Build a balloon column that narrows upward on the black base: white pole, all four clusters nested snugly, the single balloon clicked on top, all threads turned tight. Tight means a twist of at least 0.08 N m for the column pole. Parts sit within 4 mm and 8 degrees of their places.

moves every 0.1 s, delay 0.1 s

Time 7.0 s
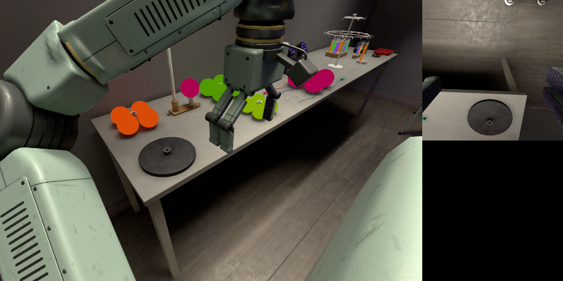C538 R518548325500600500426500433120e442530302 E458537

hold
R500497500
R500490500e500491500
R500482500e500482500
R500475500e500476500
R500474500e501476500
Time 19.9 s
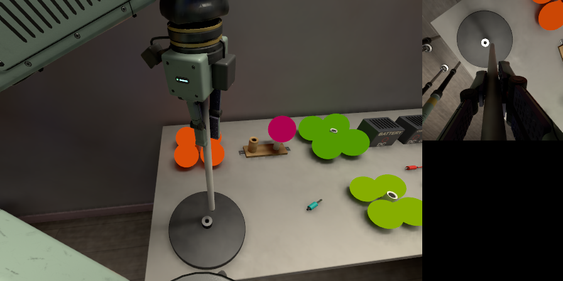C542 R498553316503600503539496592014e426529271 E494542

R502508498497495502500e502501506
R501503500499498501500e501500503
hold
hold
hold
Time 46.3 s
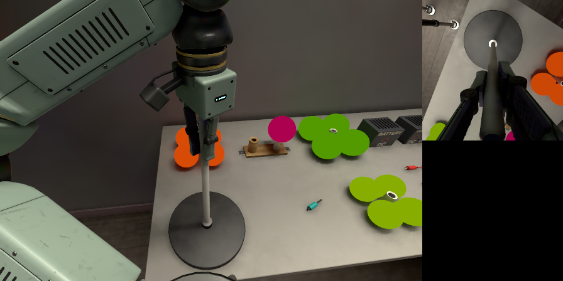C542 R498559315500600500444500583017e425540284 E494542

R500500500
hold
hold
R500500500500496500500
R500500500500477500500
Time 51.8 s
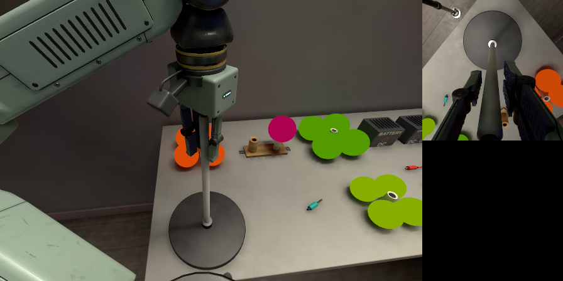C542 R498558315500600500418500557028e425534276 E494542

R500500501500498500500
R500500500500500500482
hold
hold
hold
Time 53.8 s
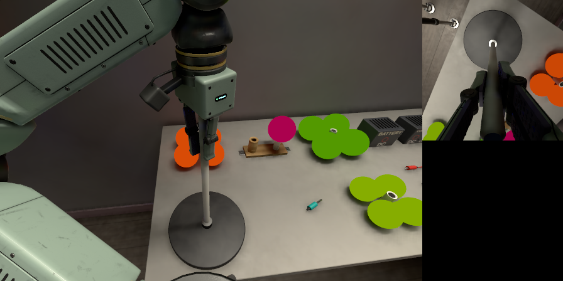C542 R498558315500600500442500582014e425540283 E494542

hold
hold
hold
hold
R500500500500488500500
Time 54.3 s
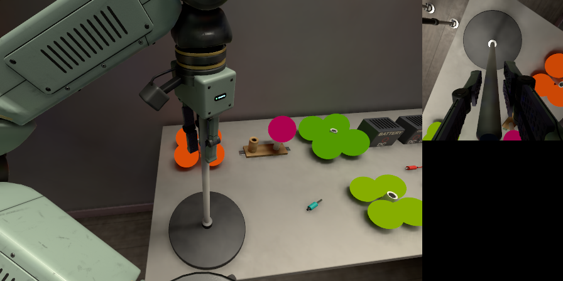C542 R498558315500600500442500582028e425540283 E494542

R500500500500467500500
R500500499500463500482e502476472
R500500500500479500500
hold
hold
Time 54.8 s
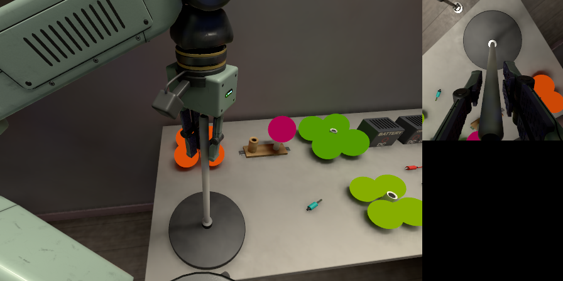C542 R498559315500600500415500553024e425533275 E494542

hold
hold
hold
R499499500500500500495
R499499500500507500500
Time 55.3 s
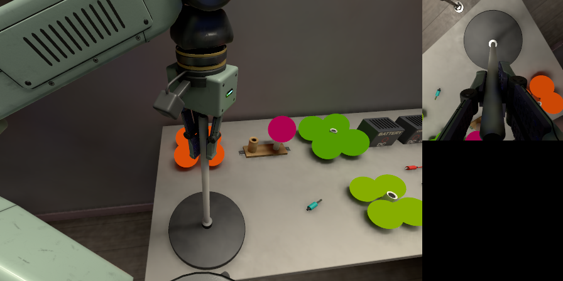C542 R498559315500600500415500553014e425533275 E494542

R499499500500519500500
R499499500500529500500e499517521
R499499501500531500500
R499499501500525500500
R498499501500513500500
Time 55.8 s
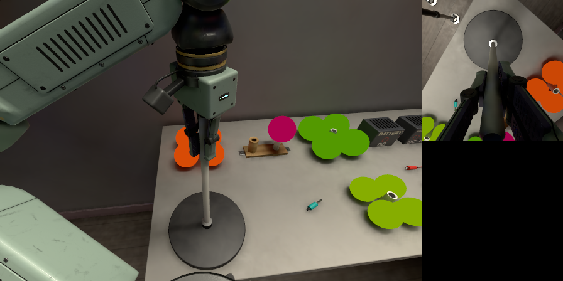C542 R499559315500600500441500581014e425541284 E494542

hold
hold
hold
R499499500501500500514
hold
hold
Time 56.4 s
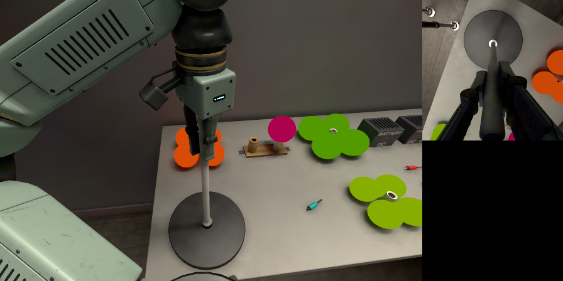C542 R498559315501600500446500584017e425542285 E494542

hold
hold
hold
R500500500500489501500e500490490
R500500500499467501500
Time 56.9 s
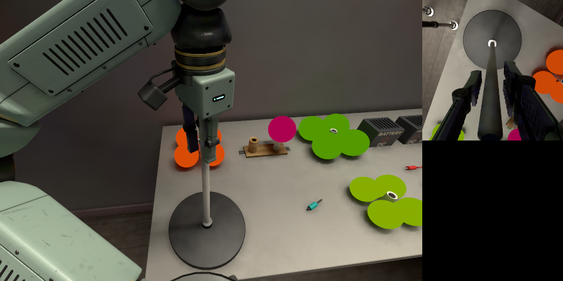C542 R498558315500600500446500584028e425542285 E494542

R500500500500462500482e501475470
R500500500500479499500
R500500500500494500500
hold
hold
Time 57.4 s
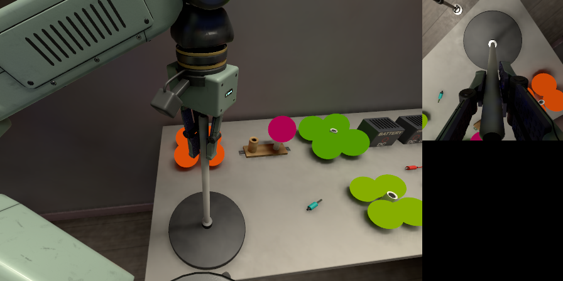C542 R498558315500600500418500557014e425533276 E494542

R499500501
hold
R499500501500500500496
R499500501500509500505
R499500501500524500500
R499500501500527500500e498517519
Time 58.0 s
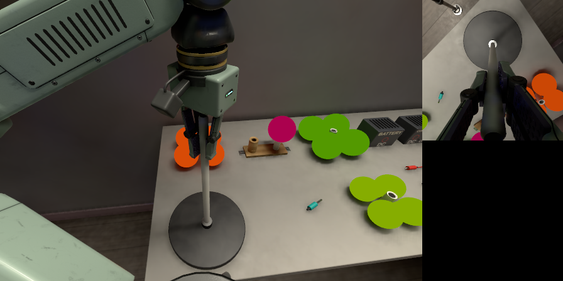C542 R498558315500600500420500560014e425534277 E494542

R499500501500515499500
hold
hold
R499500501500500500514
hold
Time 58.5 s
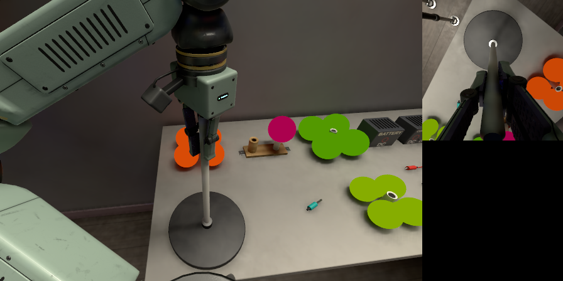C542 R498559315500600500437500577014e425539282 E494542

hold
hold
R500500500500497500500
R500500500500478500500
R500500500500461500500e502475470
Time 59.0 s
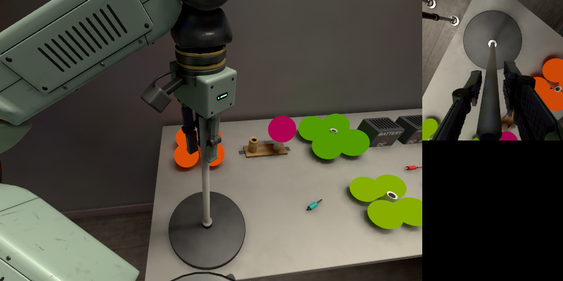C542 R498559315500600500433500574028e425537280 E494542

R500500499500470500500
R500499500500487500500
R500500501
R500500501500500500482
R500500499
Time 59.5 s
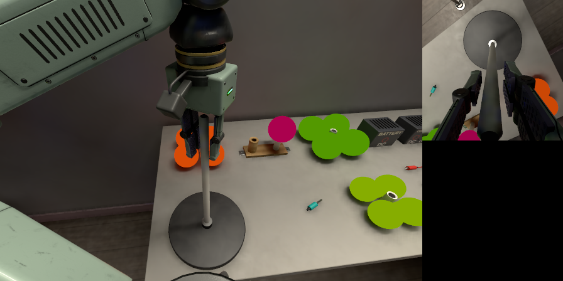C542 R498558315500600500411500546028e426531273 E494542

hold
hold
hold
hold
hold
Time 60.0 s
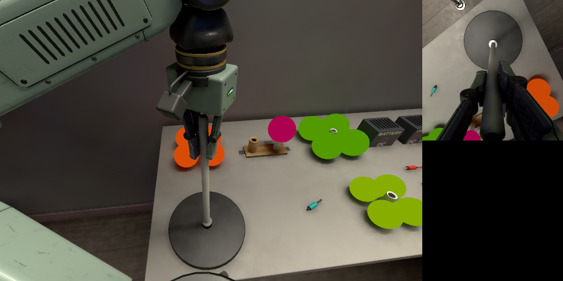C542 R498559315500600500412500547014e426532273 E494542

R499500501500500500496
R499500501500502500505
R499500501501513500500
R499500501501524500500e498515517
R499500501500530500500
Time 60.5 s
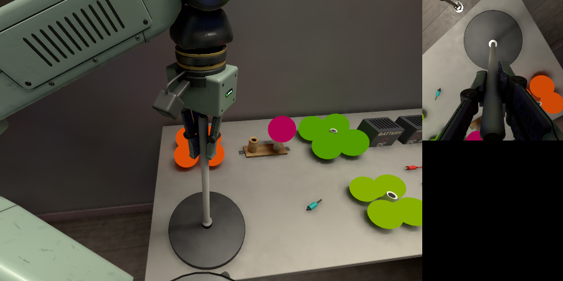C542 R498558315500600500421500561014e425535277 E494542

R499500501500530500500
R499500501500519500500
hold
hold
R499500501500500500514
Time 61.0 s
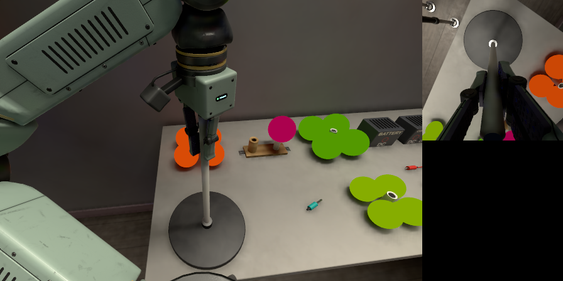C542 R498558315500600500441500581014e425540284 E494542

hold
hold
hold
R500500500500497500500e500495495
R500500500500478500500e500483480
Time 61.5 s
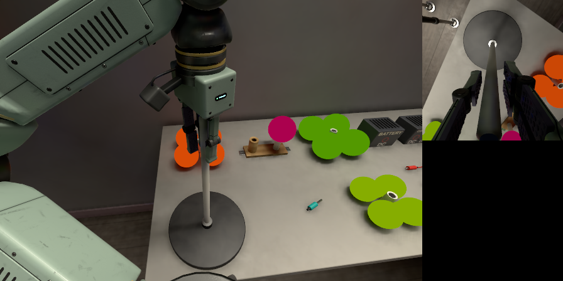C542 R498558315500600500441500580028e425540284 E494542

R500500500500461500500
R500499499500469500500
R500499500500488500500
hold
R500500500500500500482
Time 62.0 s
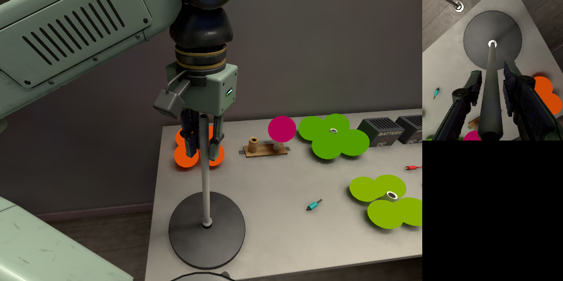C542 R498558315500600500414500551028e425533275 E494542

R500500500
hold
hold
hold
hold
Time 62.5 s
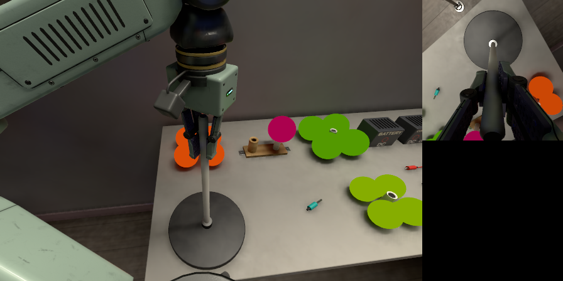C542 R498558315500600500414500551014e425533275 E494542

R499500500500502500495
R499500500500513500500e499506507
R499500501500525500500
R499500501500531500500
R499500501501530500500e500519522
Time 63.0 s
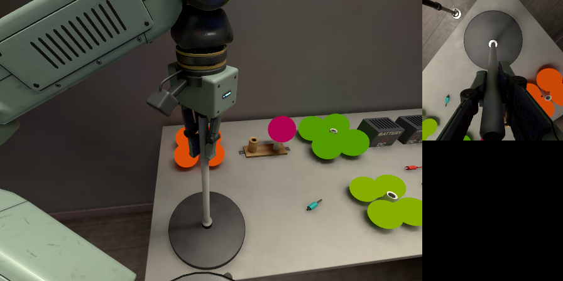C542 R498559315500600500428500570014e425536278 E494542

R499500501501519500500
hold
hold
R498500501500500500514
hold
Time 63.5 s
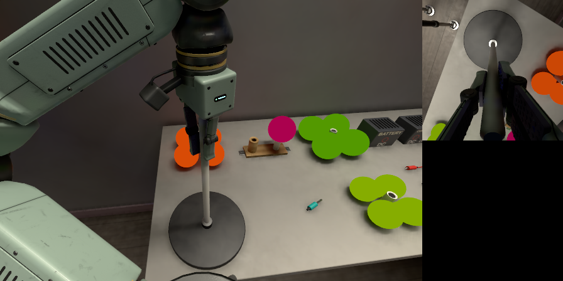C542 R498558315500600500445500584014e425541284 E494542

hold
R500500500
hold
hold
R500500500500497500500
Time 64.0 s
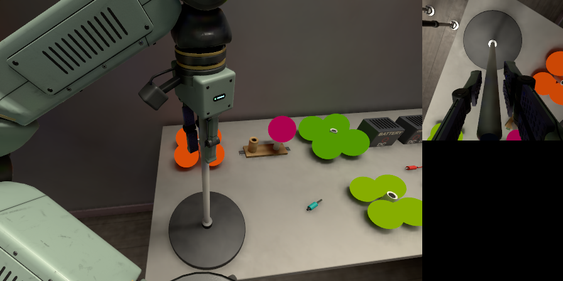C542 R498558315500600500445500584028e425541284 E494542

R500500500500478500500
R500500500500461500500e501474470
R500500500500469500500
R500500500500487500500
hold
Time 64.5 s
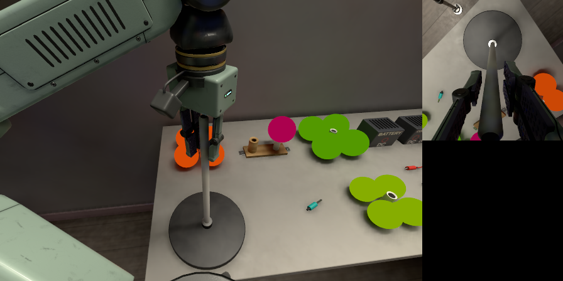C542 R498559315500600500417500556028e425533276 E494542

R499500500500500500482
hold
hold
hold
hold
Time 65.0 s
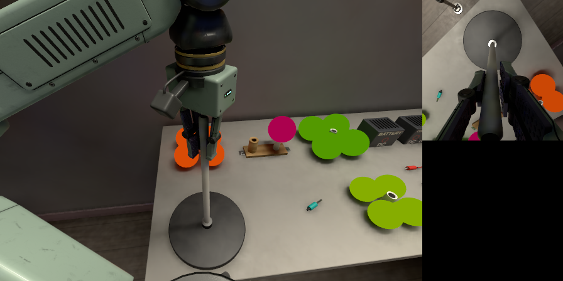C542 R498559315500600500417500556014e425534276 E494542

hold
hold
R499500501500500501496
R499499501500503501505
R499499501500516500500
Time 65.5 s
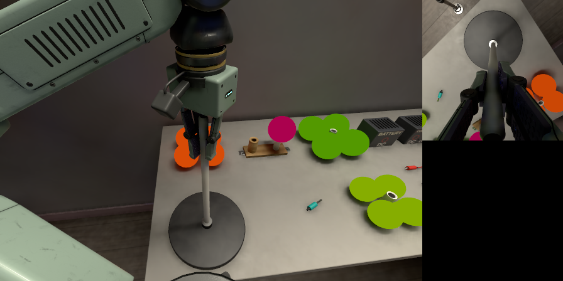C542 R498559315500600500417500556014e425534276 E494542

R499499501501527500500e499517520
R499499501501522500500
hold
hold
hold
